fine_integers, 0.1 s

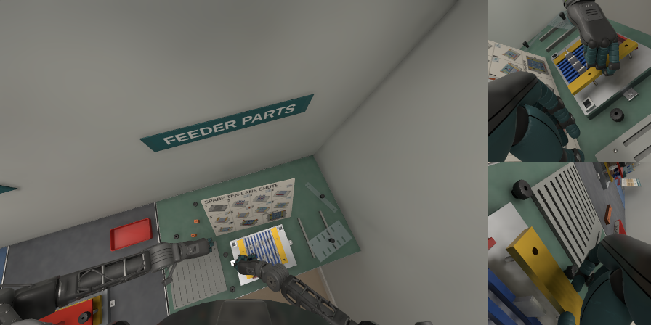R 89 0 51, 46 15 -88, -30 96 1, 15, tips 17 26 107, 18 66 108, 6 45 63, -10 44 56. L 131 179 137, 0 0 -100, -21 98 0, 13, tips 15 -33 124, 21 -61 125, 4 -60 125, -13 -61 122. Base. Head 0 69. Camera 216 0 992, 36 0 -93, 0 -100 0
8908,-32,5126,-3920,26132,1160,1493,1734,2580,10684,1798,6628,10807,625,4519,6290,-1029,4360,5560,13144,17866,13716,-3370,31229,25,1254,1483,-3289,12445,2123,-6053,12498,374,-6035,12501,-1263,-6106,12167,0,0,0,4,12005

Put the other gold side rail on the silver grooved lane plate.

8909,88,5128,-4003,26103,1303,0,1731,3270,10391,1927,5732,10413,628,4444,6314,-1028,4367,5562,13149,17866,13719,-3370,31228,25,1216,1469,-3294,12446,2124,-6025,12445,375,-6051,12508,-1261,-6129,12166,3,-14,-1,16,11975
